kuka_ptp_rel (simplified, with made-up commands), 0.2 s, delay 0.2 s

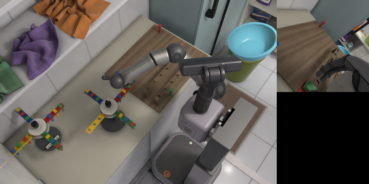R joints 136 -8 54 82 126 97 -28, 451 48 994, 7 3 -100, 7 -100 -2, 25, tips 12 21 104, 20 58 105, 5 59 105, -8 34 54. Torso joints 700. Base. Camera -103 554 2282, 33 -34 -88, -77 -63 -4

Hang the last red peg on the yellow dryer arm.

PTP_REL {A1 1.01, A2 1.24, A3 -0.01, A4 0.21, A5 -0.44, A6 0.97, A7 -1.75}
GRIP(26.0)
